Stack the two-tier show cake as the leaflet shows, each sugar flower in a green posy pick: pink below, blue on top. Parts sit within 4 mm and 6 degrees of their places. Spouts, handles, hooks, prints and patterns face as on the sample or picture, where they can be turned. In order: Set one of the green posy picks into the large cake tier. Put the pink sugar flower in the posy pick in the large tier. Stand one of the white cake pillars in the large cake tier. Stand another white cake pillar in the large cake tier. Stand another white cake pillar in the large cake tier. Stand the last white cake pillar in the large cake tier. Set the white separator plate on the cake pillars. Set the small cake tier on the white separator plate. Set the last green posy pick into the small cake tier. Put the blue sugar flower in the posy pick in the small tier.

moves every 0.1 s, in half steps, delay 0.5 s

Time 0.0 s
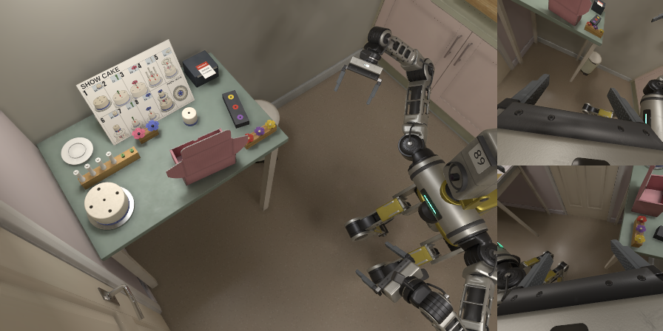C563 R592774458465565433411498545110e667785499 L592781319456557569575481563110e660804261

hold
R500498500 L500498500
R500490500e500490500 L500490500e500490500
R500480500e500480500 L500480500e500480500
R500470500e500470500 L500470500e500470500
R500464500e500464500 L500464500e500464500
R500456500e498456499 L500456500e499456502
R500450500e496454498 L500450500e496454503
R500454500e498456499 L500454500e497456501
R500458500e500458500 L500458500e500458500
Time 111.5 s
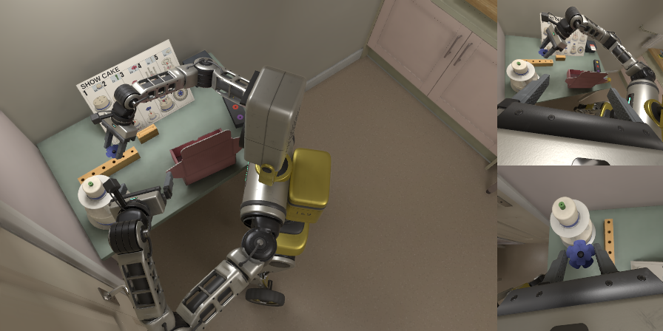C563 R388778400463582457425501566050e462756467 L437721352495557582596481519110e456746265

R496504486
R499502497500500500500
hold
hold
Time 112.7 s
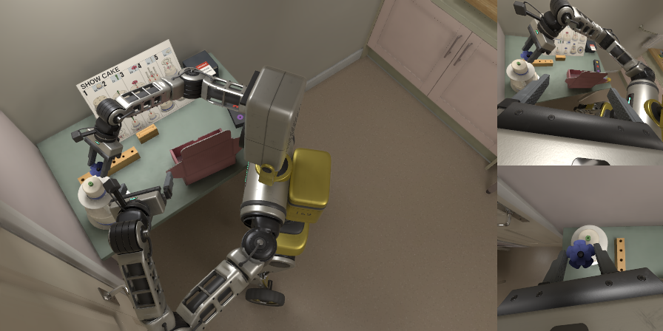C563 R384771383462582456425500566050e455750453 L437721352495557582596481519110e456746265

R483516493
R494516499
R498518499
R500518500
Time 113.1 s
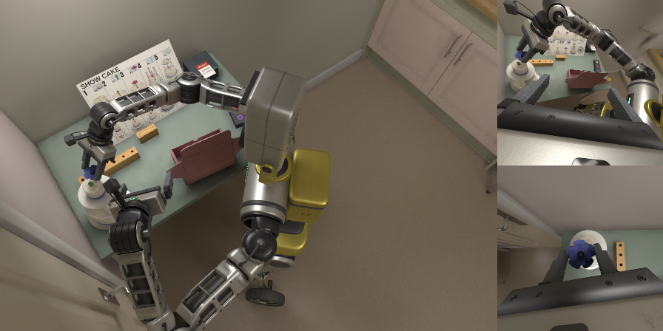C563 R376773380463582456425501566050e452749443 L437721352495557582596481519110e456746265

R500518500
R500524500
R500530500
R500528500
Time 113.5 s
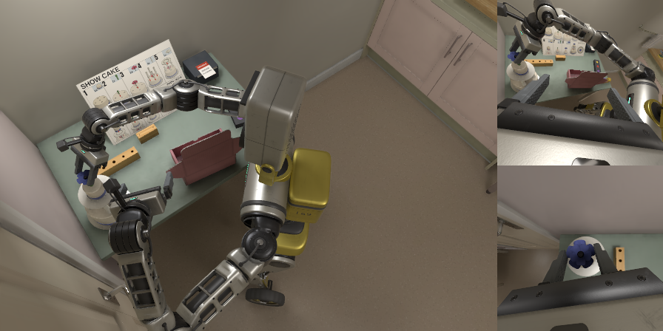C563 R373776378462582456425500566050e451751441 L437721352495557582596481519110e456746265

R499518502
R500510500
hold
hold
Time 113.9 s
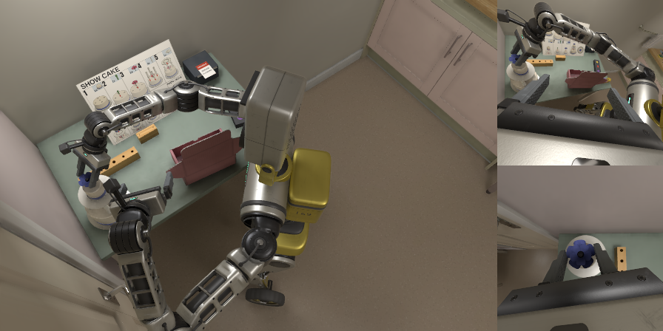C563 R373781378462582456425500566050e451754442 L438721352495557582596481519110e456746265

R500500500500500500500
hold
hold
hold
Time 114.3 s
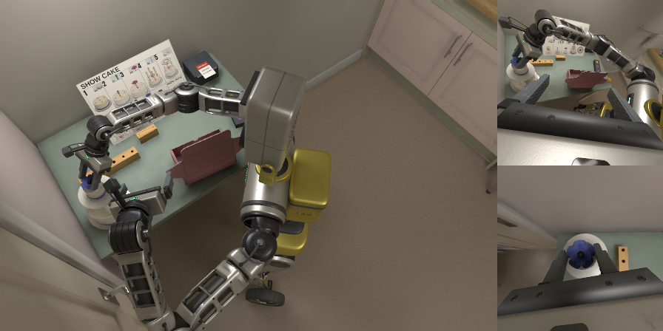C563 R373784378462582456425500566050e452755442 L438721352495557582596481519110e456746265

R500500500500500500511
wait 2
R500488500501500498500
R502470501
R509454509
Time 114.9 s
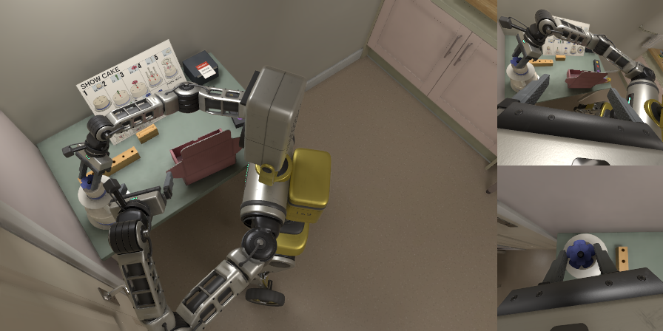C563 R373784378462581456425500566061e452755442 L437721352495557582596481519110e456746265

R519450524
R534446541
R547444555
R549450556
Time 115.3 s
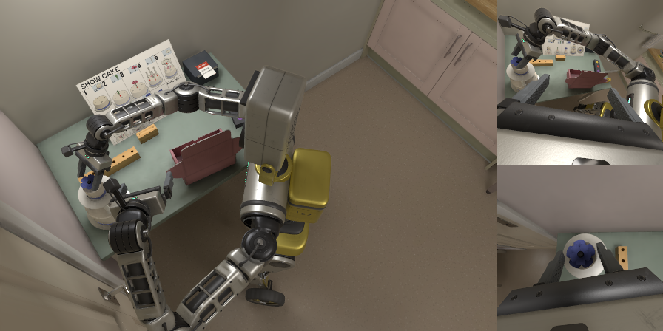C563 R373781378463582457425500566061e451753442 L437721352495557582596481519110e456746265

R543458551
R533468536
R522480523
R512490511
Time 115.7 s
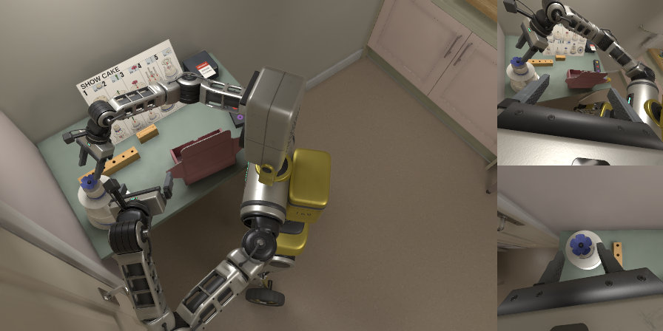C563 R380770386462582457425500566061e454749452 L437721352495557582596481519110e456746265

R503496504
hold
hold
hold
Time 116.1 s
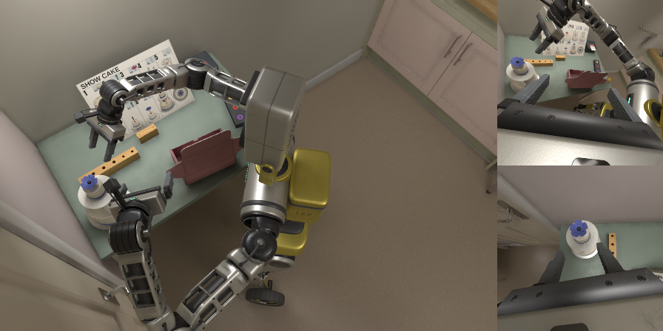C563 R387763395462582457425500566061e458747461 L438721352495557582596481519110e456746265

hold
R500500500
hold
hold
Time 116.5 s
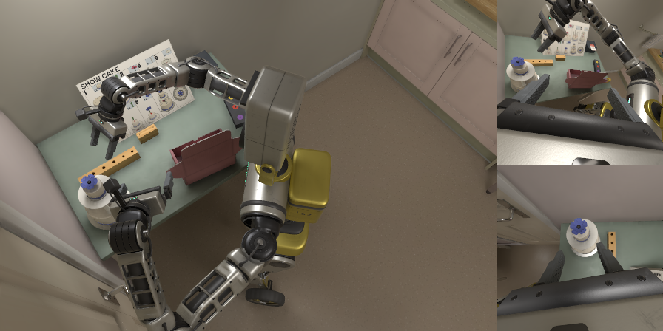C563 R388762395463582457425500566061e458747462 L437721352495557582596481519110e456746265

hold
hold
hold
hold
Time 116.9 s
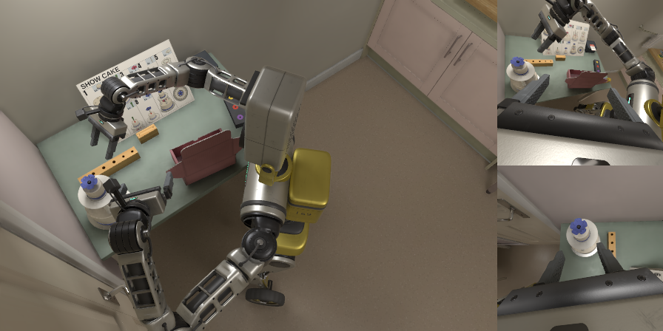C563 R388762395463582457425500566061e458747461 L437721352495557582596481519110e456746265

hold
hold
hold
hold
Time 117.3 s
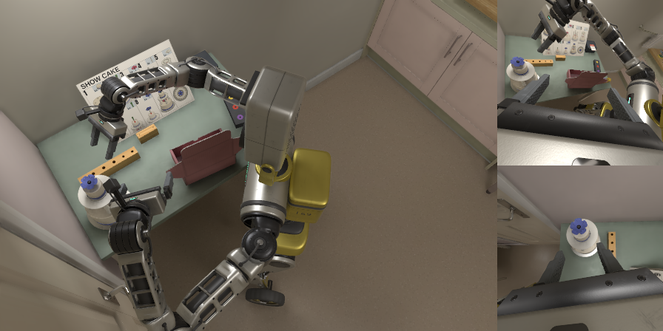C563 R388762395463582457425500566061e458747461 L437721352495557582596481519110e456746265

done
